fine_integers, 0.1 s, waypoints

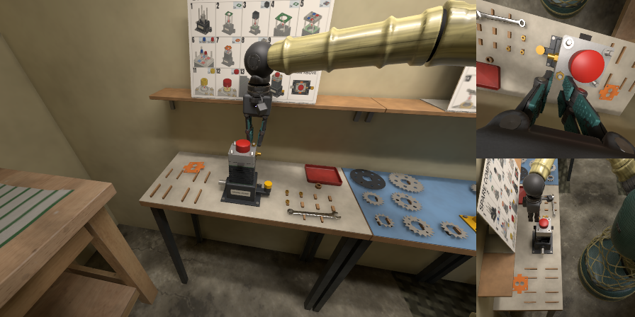R 678 -45 219, 0 1 -100, 22 98 1, 21. Camera 139 1 509, 82 2 -57, 2 -100 0
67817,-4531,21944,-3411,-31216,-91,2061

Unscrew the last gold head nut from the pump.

67105,-5583,21986,-12834,-28696,-153,1933
